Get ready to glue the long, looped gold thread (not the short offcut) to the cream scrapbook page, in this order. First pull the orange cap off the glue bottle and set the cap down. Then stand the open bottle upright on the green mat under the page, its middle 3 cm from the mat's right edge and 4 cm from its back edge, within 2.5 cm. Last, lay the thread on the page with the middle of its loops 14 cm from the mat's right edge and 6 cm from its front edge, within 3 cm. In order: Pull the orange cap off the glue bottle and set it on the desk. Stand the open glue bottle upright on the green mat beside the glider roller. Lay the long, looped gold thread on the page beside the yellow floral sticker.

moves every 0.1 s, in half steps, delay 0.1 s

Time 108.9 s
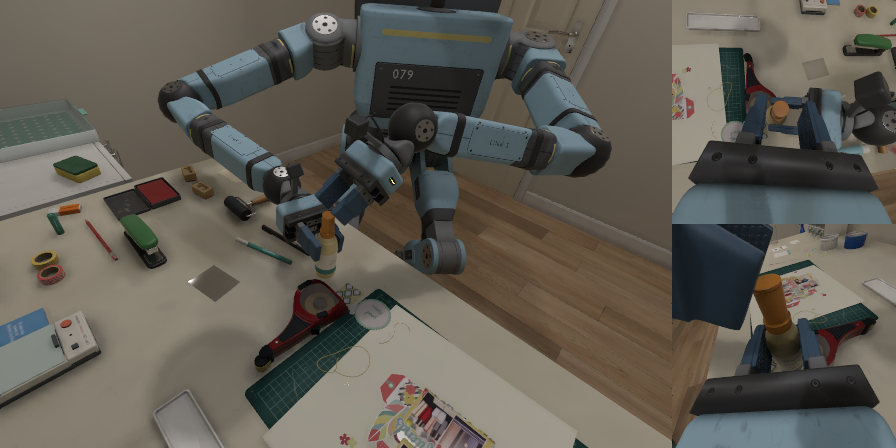C538 R506594353555514418417500444034e408574459 L504576356433561458447500585040e629566406

L487514491
L493508495
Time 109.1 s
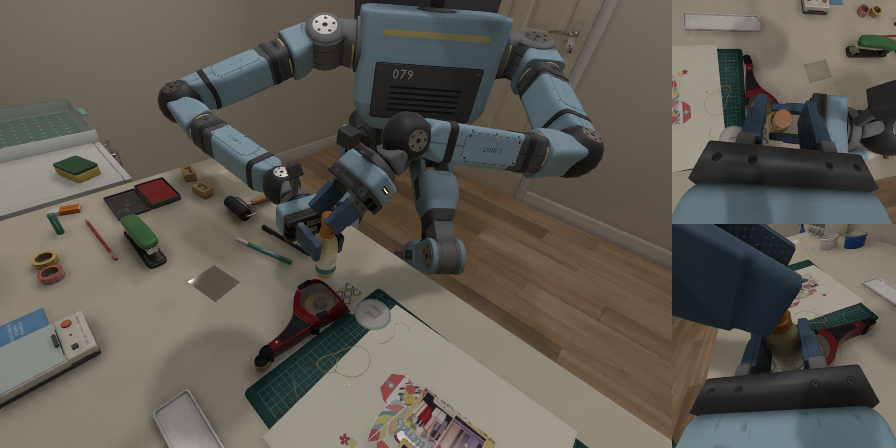C538 R506594353555514418417500444034e408574459 L502579354433561458447500585040e626566406

hold
hold
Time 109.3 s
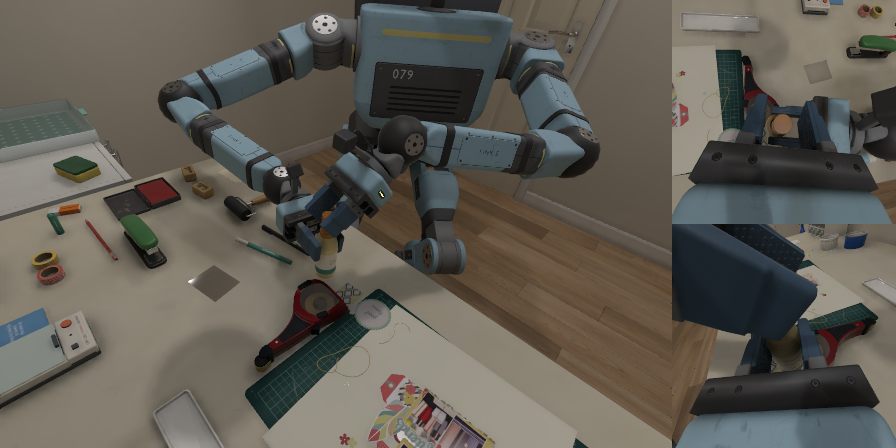C538 R506594353555514418417500444034e408574459 L501580353433561458447500585040e625567407

L500498500500500500460
hold
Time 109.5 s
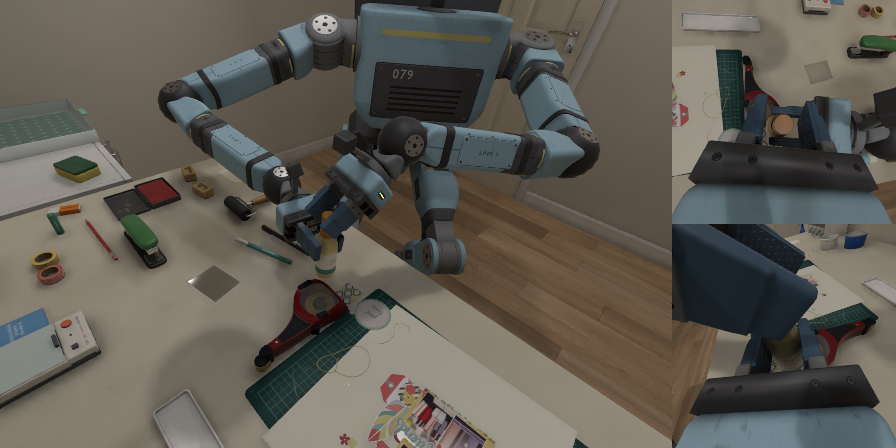C538 R506594353555514418417500444034e408574459 L501580353433561458447500585040e625567407

L500500500
hold
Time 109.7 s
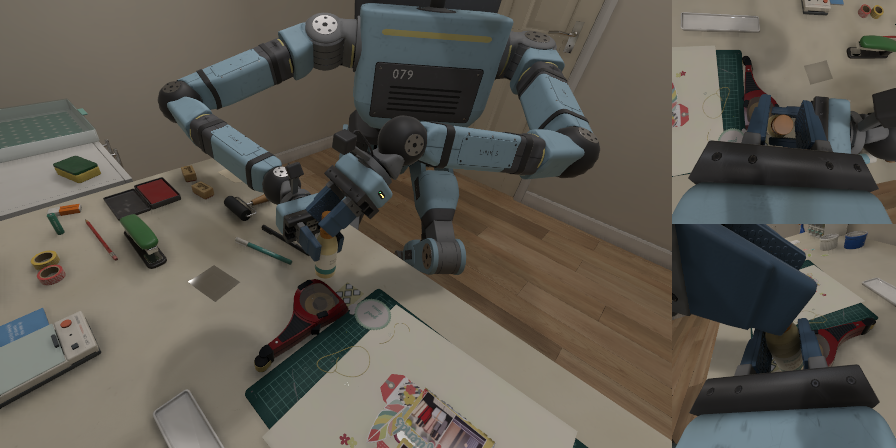C538 R506594353555514418417500444034e408574459 L501580353433561458447500585020e625567407

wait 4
L500498500
L500494500
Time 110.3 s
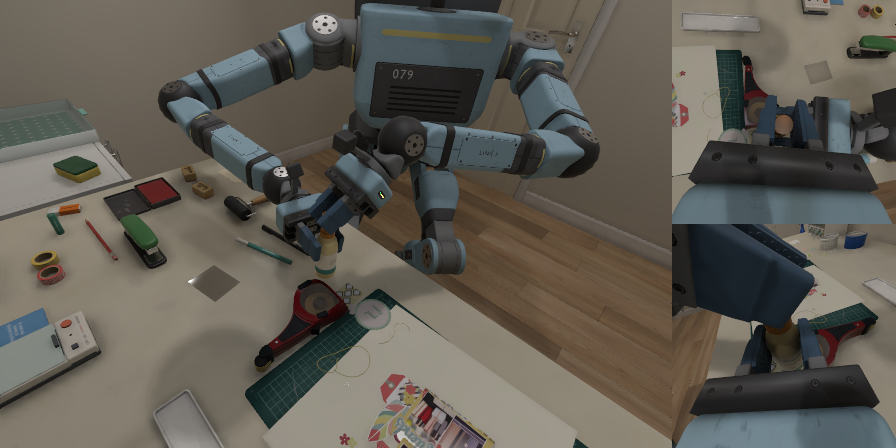C538 R506594353555514418417500444034e408574459 L501580353433561458447500585020e625567407

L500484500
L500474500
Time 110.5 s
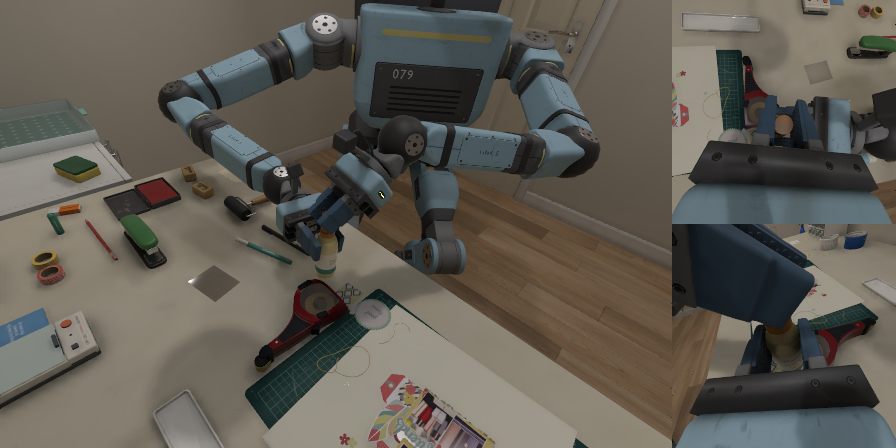C538 R506594353555513418417500444034e408574459 L501580353433561458447500585020e625567407

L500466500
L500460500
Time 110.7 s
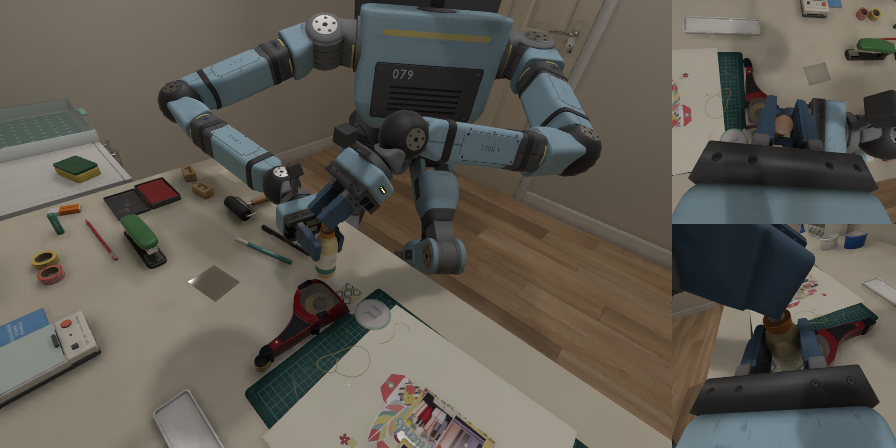C538 R506594353555514418417500444034e408574459 L501577353433561458447500585020e625565406

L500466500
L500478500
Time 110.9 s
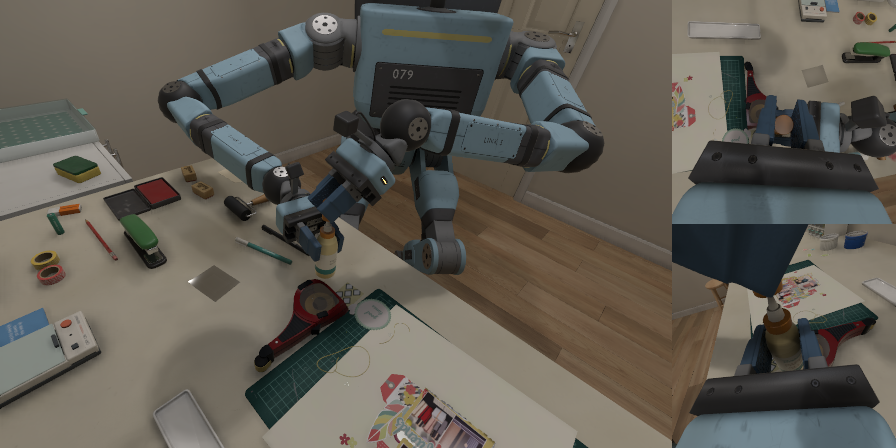C538 R506594353555514418417500444034e408574459 L501571353433561458447500585021e624562406

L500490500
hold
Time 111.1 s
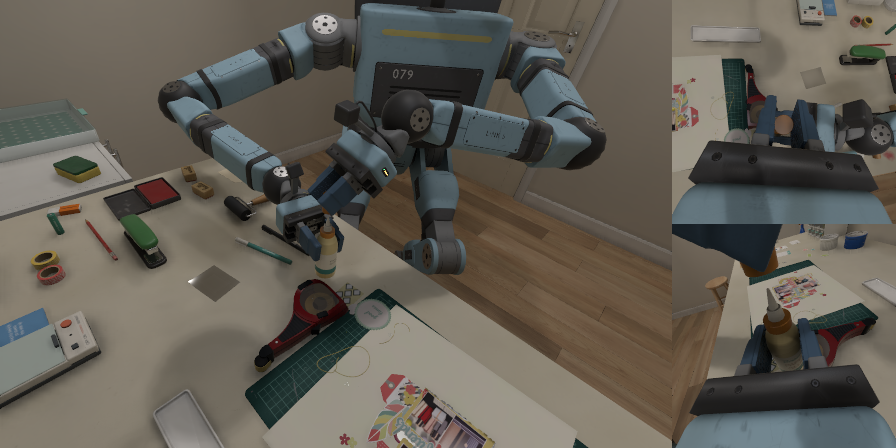C538 R506594353555514418417500444034e408574459 L501570353433561458447500585021e624561405

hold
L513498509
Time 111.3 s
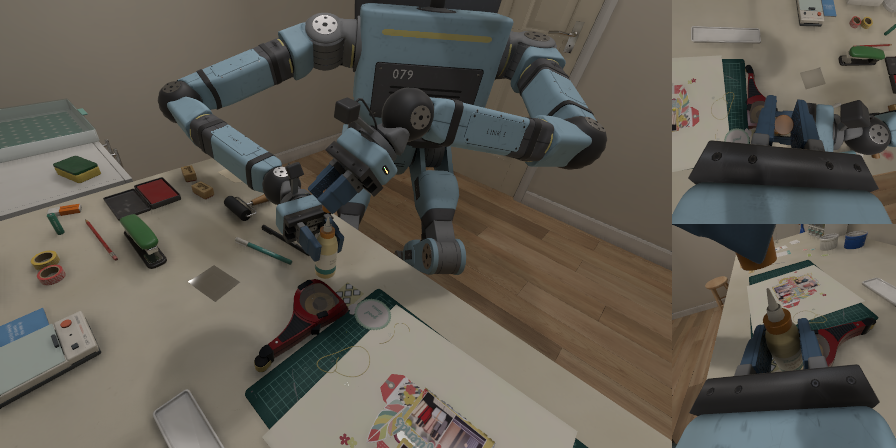C538 R506594353555514418417500444034e408574459 L501569353433561458447500585021e624561405

L529500518
L549512524500496500500
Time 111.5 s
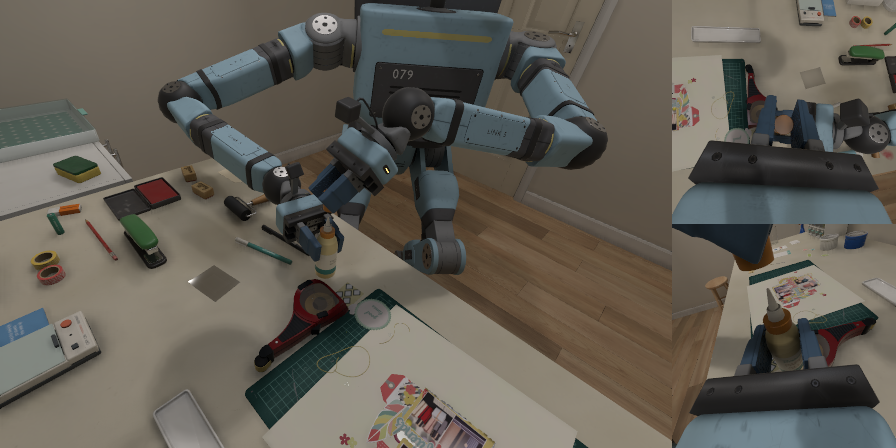C538 R506594353555514418417500444034e408574459 L502569354433561458447500585021e626561405

L561528528500492500500
R498500492500506500500 L562552523500486500500
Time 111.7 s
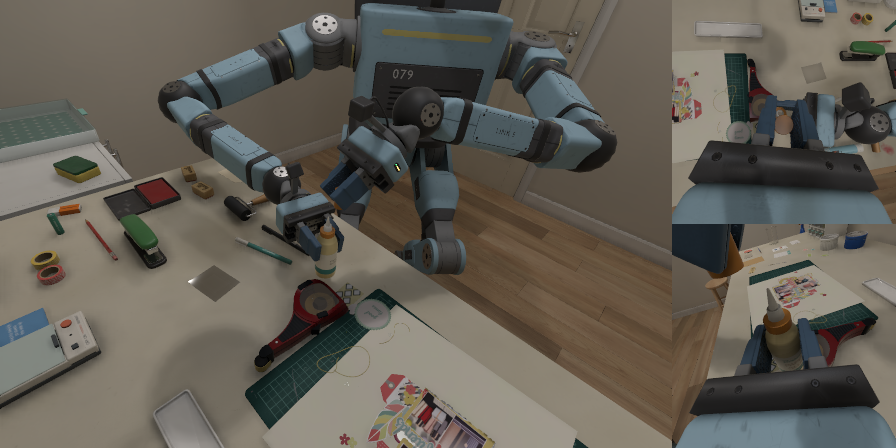C538 R506594353555514418417500444034e408574459 L507570356433561457446500584020e632563405

R495500482500512500500 L557572516503480499500e553556515
R489504470500520500500 L555586512503476499500
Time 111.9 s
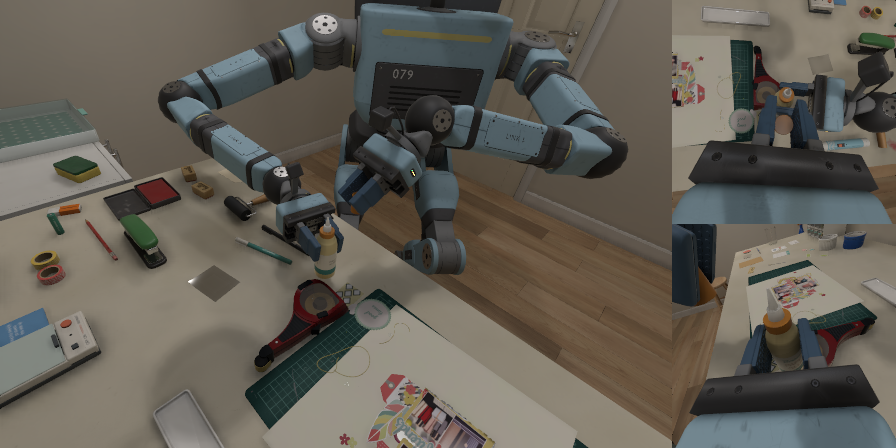C538 R506594352553514417416500446034e409574459 L514575359435561454442500581020e639567406

R487504459500530500500 L555590509500474500500
R486504454500534500500 L555590509498474499500
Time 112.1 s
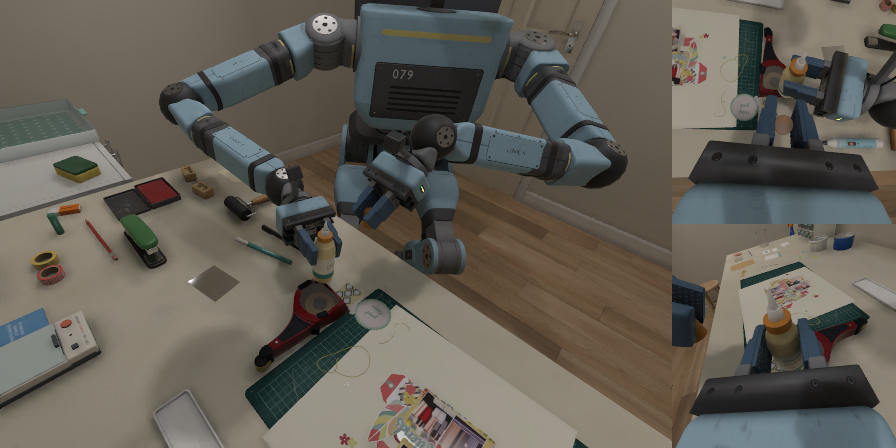C538 R505594349547514413412500452034e410575457 L521585361440561449435500576020e644574408

R484504453500536500500 L555588509500474500500
R483504451500538500500 L546582508500478500500
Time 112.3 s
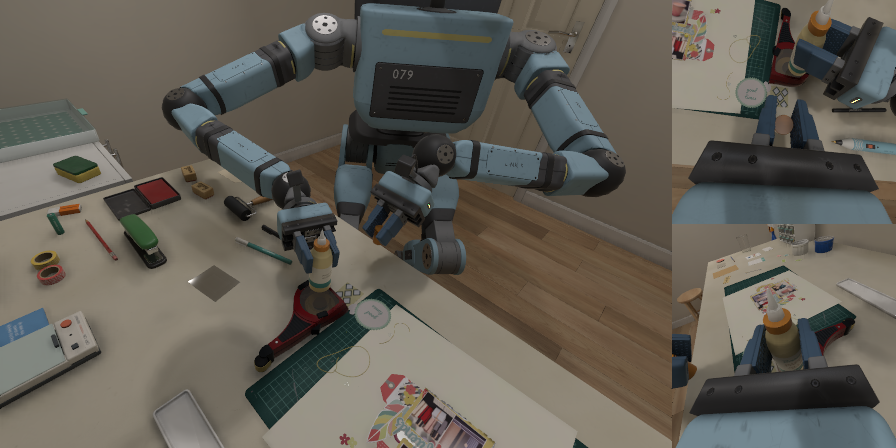C538 R503595344536514408407500464034e413577454 L527595362445561442427500569020e648580411

R483504451500538500500 L537574506500482500500
R481506453500536500500 L524562504500488500500e511542522
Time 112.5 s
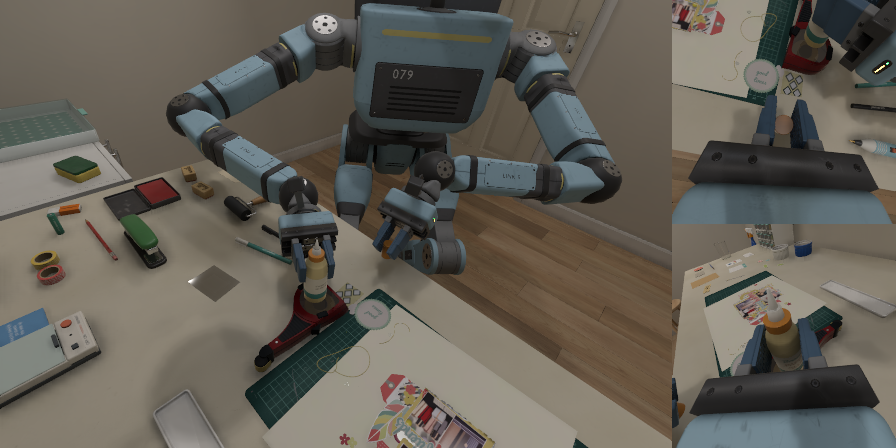C538 R501595337519514403402500481034e419580448 L533606363452561437421500561020e653589415

R483506454500536500500 L510548502e503532517
R483504454500538500500 L504532501
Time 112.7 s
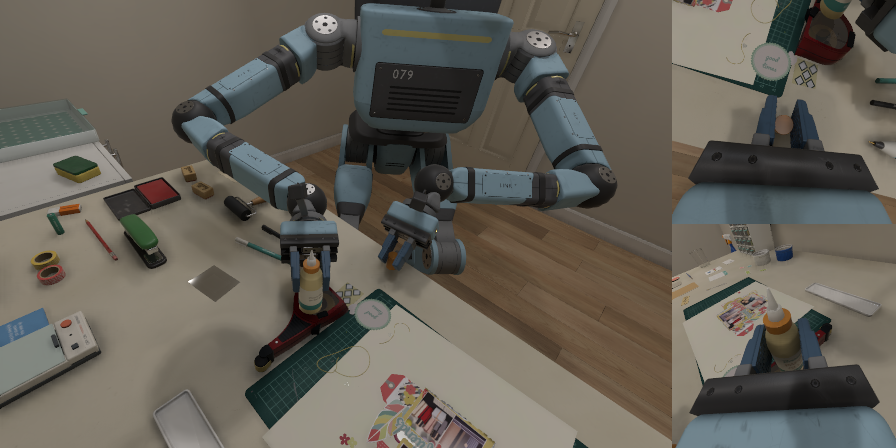C538 R499596333509514401400500491034e421581446 L535611363454561436419500558020e653591416

R483504454500538500500 L502518501
R483504454500536500500 L500508500
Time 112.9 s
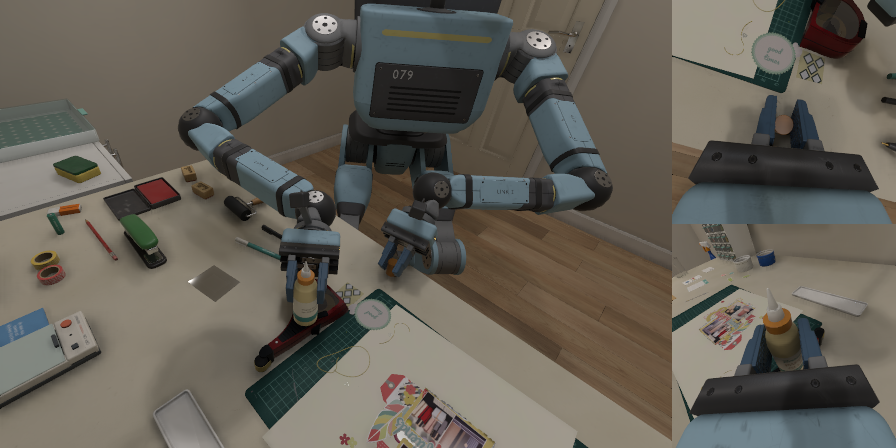C538 R497596328494514401400500506034e426583441 L535615363454561435418500558020e653593417

R483504454500536500500 L500502500500498500520
R482504456500538500500 L500500500
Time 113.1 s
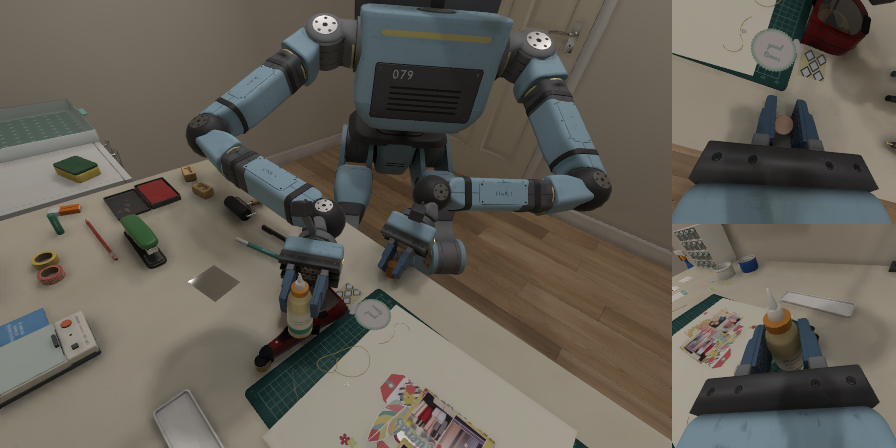C538 R495597323481514403402500519034e432585437 L535616363454561435418500558020e653594418

R484504457500538500500
R485504455500536500500
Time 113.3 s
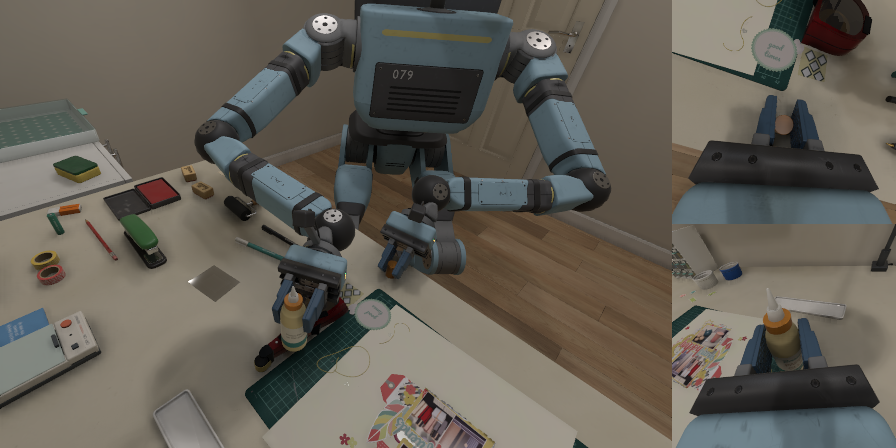C538 R493598317464514408407500537034e442587430 L535616363454561435418500557038e653594418

R485506458500536500500
R486508461500534500500 L503494502
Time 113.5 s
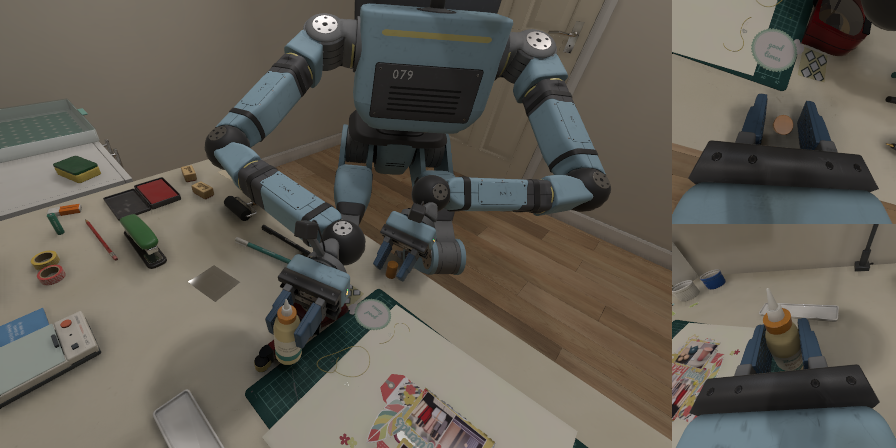C538 R491598311451514414413500549034e450588426 L535616363454561435418500557040e653594418

R488508465500530500500 L505488506
R493512478499520502500 L508476510
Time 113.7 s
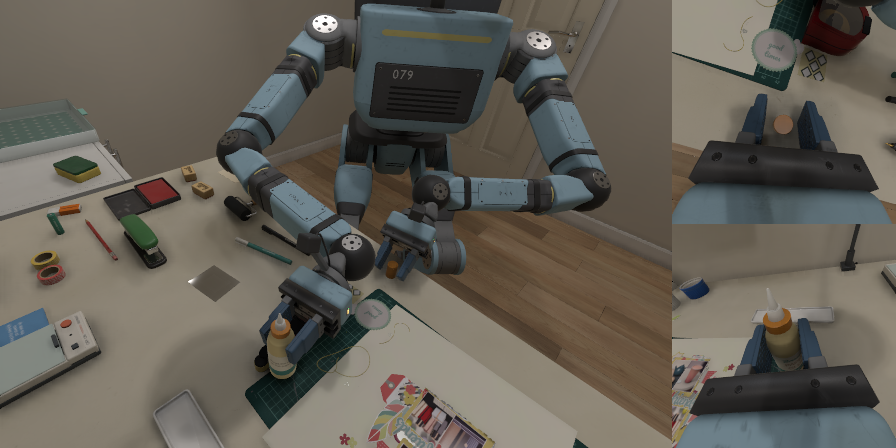C538 R490599308443514419418500557034e453588424 L536616363454561435418500557040e654594418

R497518491499510502500 L510468514
R498522496500504500500 L510466517
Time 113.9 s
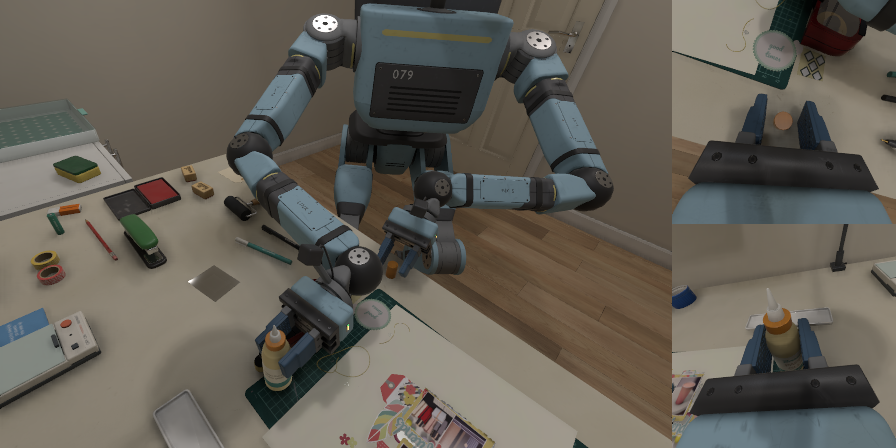C538 R489601305436514425424500565034e460588421 L537612365454561435418500557040e655592417

R499522497 L509466516
R500518500 L508474510
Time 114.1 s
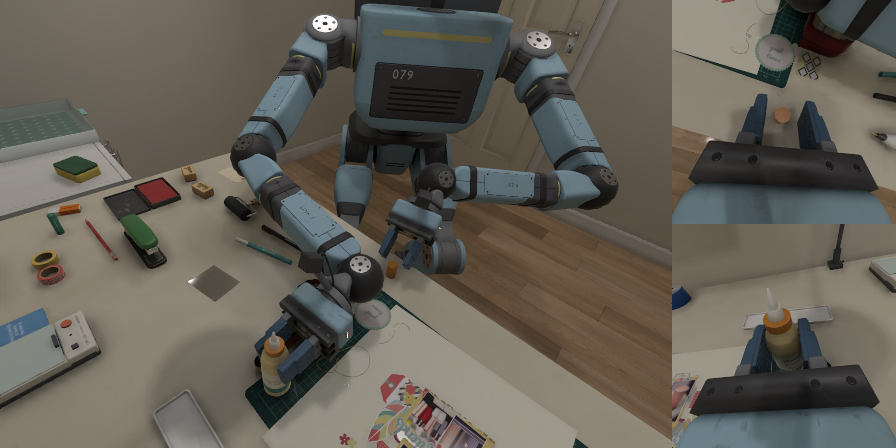C538 R488603305435514425425500566034e461588421 L538609366455561435418500557040e656592417

R500512500 L505484506
L502492504
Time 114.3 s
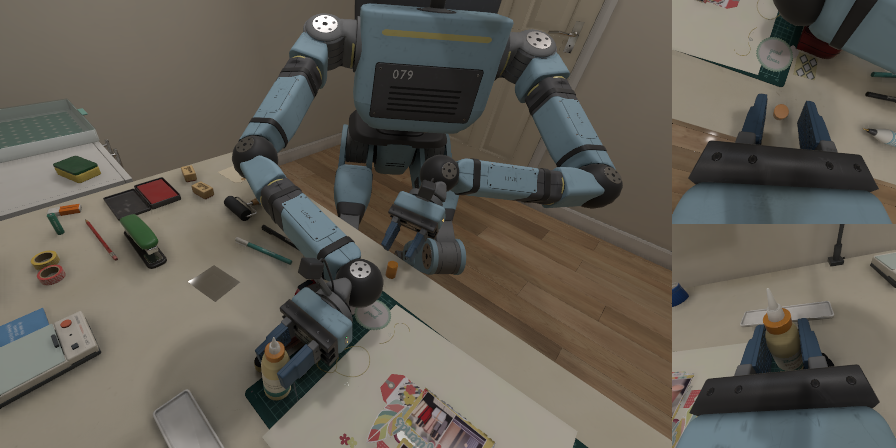C538 R488605305435514425425500566034e461589421 L539606368454561435418500557040e657590416

R500502500500500500532
hold
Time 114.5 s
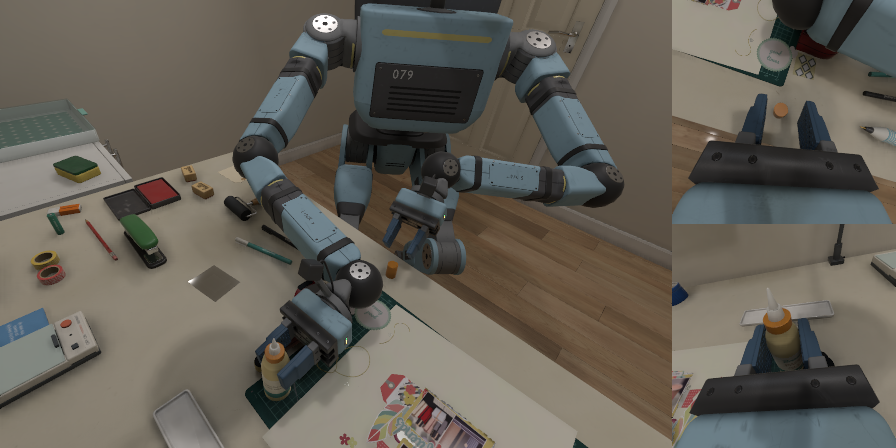C538 R488605305435514425425500566034e461589421 L539605368454561435418500557040e657590416

hold
hold
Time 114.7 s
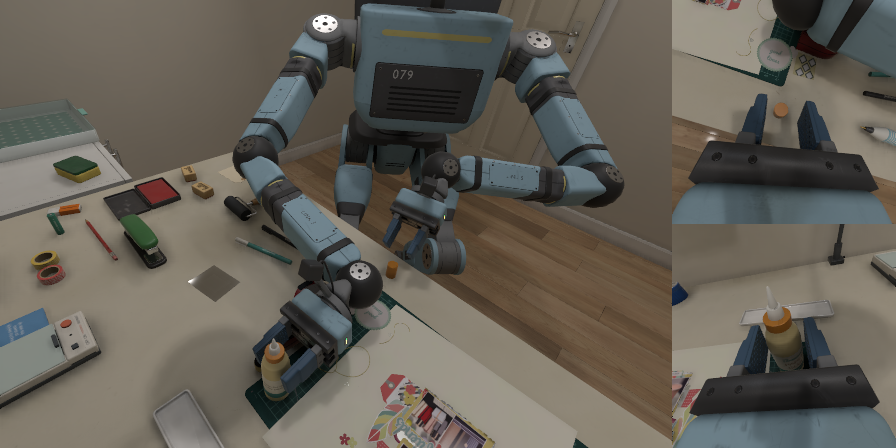C538 R488605305435514425425500566057e461589421 L539605368454561435418500557040e657590416

hold
hold
